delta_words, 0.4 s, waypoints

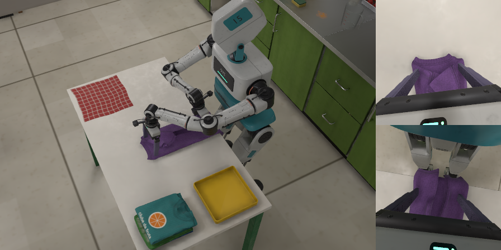R 85 1733 1458, 21 97 11, 47 0 -88, 128. L -215 1734 1300, -9 99 -5, -46 0 89, 128. Base. Camera 2557, 0 77 64, 100 1 0

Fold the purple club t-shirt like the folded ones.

R left 12 up 30 near 2 tipnear 2 ccw 6 tipleft 2 close 9 L right 2 up 29 near 4 tipaway 1 ccw 6 tipright 1 close 10 B500500500
